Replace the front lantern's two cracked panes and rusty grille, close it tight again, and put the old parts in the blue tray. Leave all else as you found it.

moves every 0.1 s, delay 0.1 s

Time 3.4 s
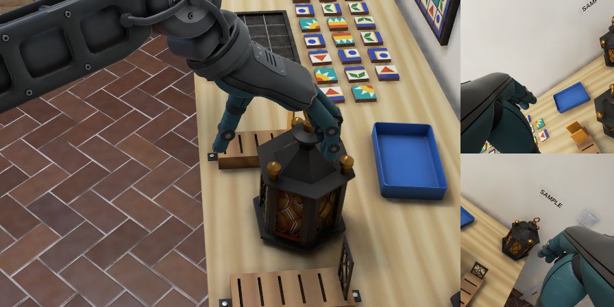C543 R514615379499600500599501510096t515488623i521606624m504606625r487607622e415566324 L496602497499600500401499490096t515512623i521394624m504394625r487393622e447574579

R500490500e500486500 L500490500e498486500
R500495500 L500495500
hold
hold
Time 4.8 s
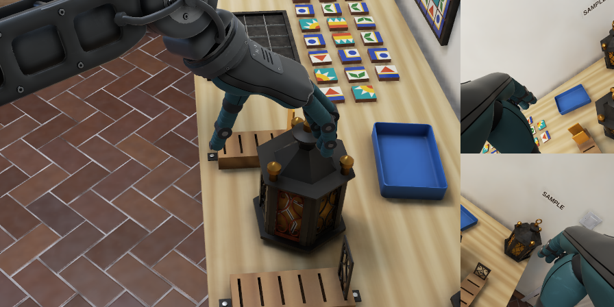C543 R512619380499600502599501514096t515488623i521606624m504606625r487607622e411569326 L497597497499600500401499490096t515512623i521394624m504394625r487393622e446568579

R486539507502496499500e480533512
R483543509502496499500e476535515
R479546510502497499500e472536519
R476547512502497499500e468536523
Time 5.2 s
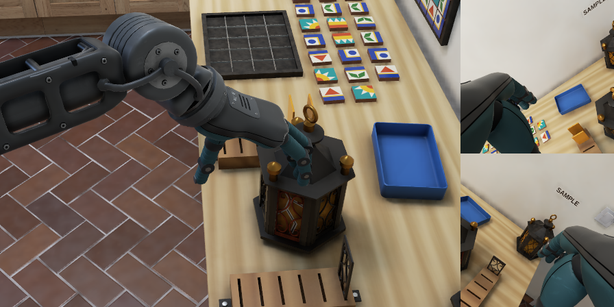C543 R506634383500600504598500519096t515488623i521606624m504606625r487607622e404580330 L496597496499600500401499490096t515512623i521394624m504394625r487393622e446568579

R472548513501497499500e465534527
R469547514500497499500e463530530
R466546515500497500500e461527533
R464544516500498500500e460523535
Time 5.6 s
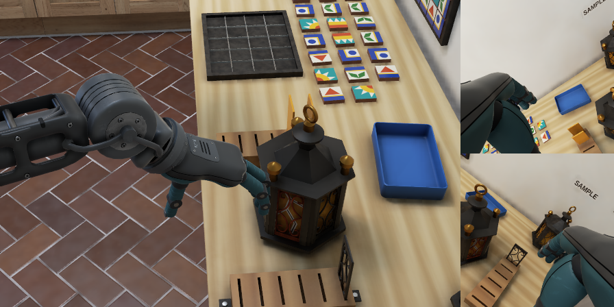C543 R494654389501600506597498523096t515488623i521606624m504606625r487607622e389594341 L497597497499600500401499490096t515512623i521394624m504394625r487393622e446568579

R463540517499499500500e460518536
R463535518498499500500e462513537
R464531517498499500500e464508536
R466527516498499500500e468505535
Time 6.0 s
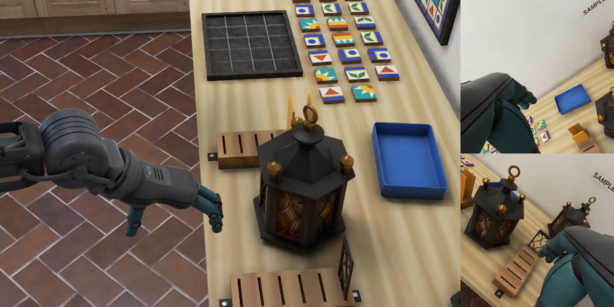C543 R478672396501600505597498526096t515488623i521606624m504606625r487607622e372603357 L496597497499600500401499490096t515512623i521394624m504394625r487393622e446568579

R469523515498499500500e472502532
R473518513498499500500e476500529
R477514511498500501500e481499524
R482510509498500501500e486499519
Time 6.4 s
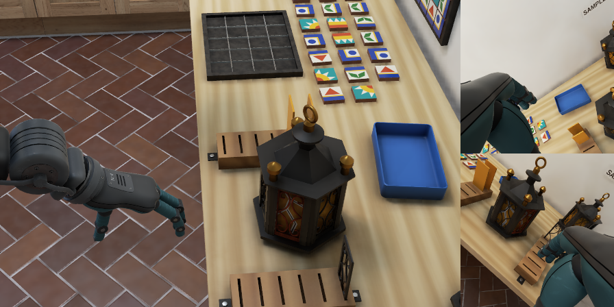C543 R464682402501600502596499527096t515488623i521606624m504606625r487607622e360604371 L496597497499600500401499490096t515512623i521394624m504394625r487393622e446568579

R488507507e490499514
R493504504e494499508
hold
hold
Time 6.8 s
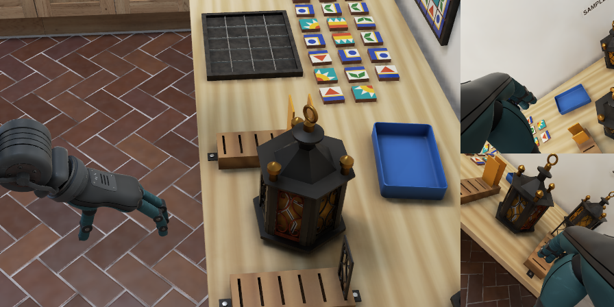C543 R458685405500600500596500527096t515488623i521606624m504606625r487607622e355603377 L496597497499600500401499490096t515512623i521394624m504394625r487393622e446568579

hold
B501500498
B505500492
B511500482
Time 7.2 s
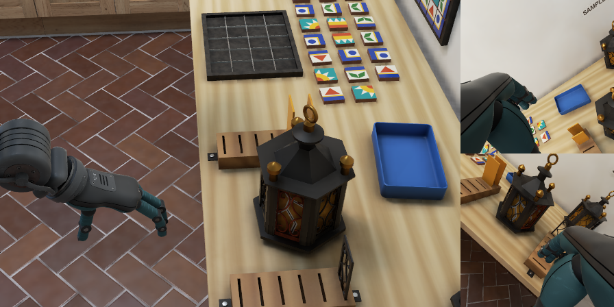C543 R458685405500600500596500527096t515488623i521606624m504606625r487607622e355603377 L497597496499600500401499490096t515512623i521394624m504394625r487393622e447568579

B517500472
B523500462
B529501453
B535502445
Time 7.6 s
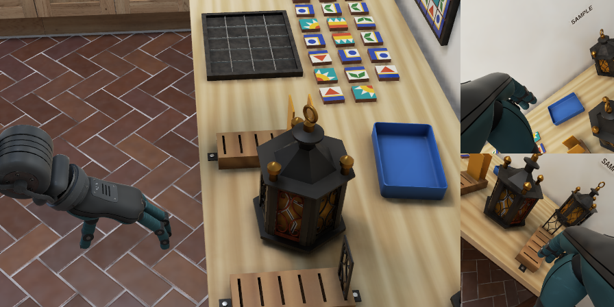C543 R460685399500600500598500518096t515488623i521606624m504606625r487607622e355603381 L507597486499600500400499499096t515512623i521394624m504394625r487393622e462568575

B540504439
B544507433
B548509427
B550512423
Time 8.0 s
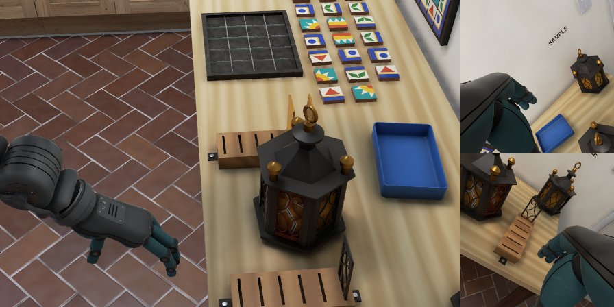C543 R465685390500600501600500499096t515488623i521606624m504606625r487607622e357603390 L528597466499600501402499518096t515512623i521394624m504394625r487393622e498568562

B551516421
B550520420
B549523420
B547524421
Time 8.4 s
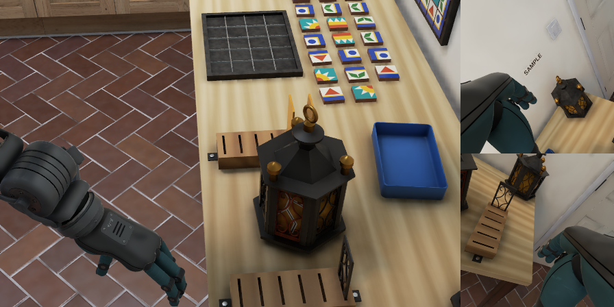C543 R469685382500600500597500475096t515488623i521606624m504606625r487607622e364603407 L548597441500600501409499541096t515512623i521394624m504394625r487393622e542568541

B544526424
B539527428
B534527433
B529526439
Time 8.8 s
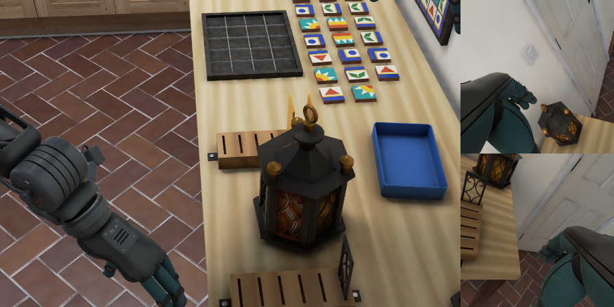C543 R470685378501600500589500454096t515488623i521606624m504606625r487607622e374603426 L561597418500600501421499561096t515512623i521394624m504394625r487393622e578568516

B525523446
B520520455
B514517464
B510513473
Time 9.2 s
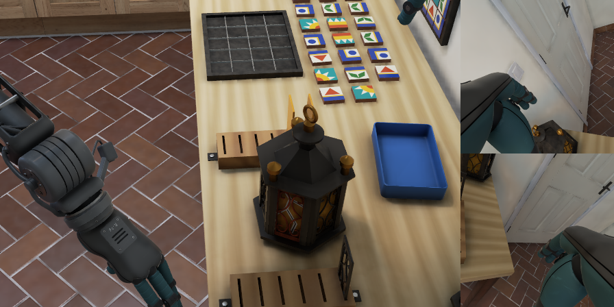C543 R470685379501600500580500441096t515488623i521606624m504606625r487607622e384603442 L565597404500600501431499572096t515512623i521394624m504394625r487393622e599568496

B507508482
hold
hold
hold
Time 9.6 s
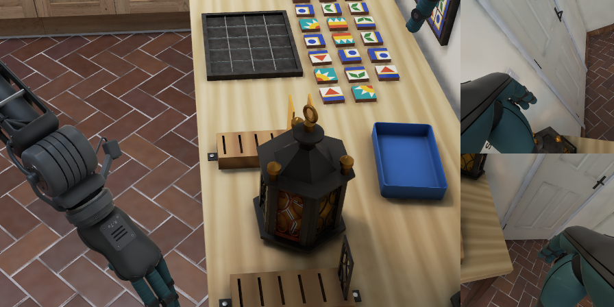C543 R470685379500600500578500437096t515488623i521606624m504606625r487607622e387603447 L566597401500600501434499575096t515512623i521394624m504394625r487393622e605568489

hold
hold
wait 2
Li498500500m500512501r500507501
Li496500500m500543488r500533498
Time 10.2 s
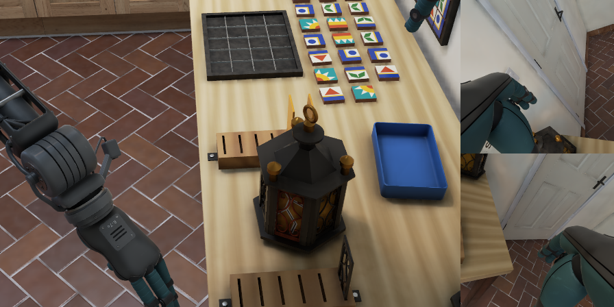C543 R470685379500600500578500437096t515488623i521606624m504606625r487607622e387603447 L566597401500600501434499575096t515512623i521394624m504396626r488395622e605568489

Li495500500m501558464r502561474
Lm502543455r502554453
Li498500500m502519466r504529451
Lr502507473
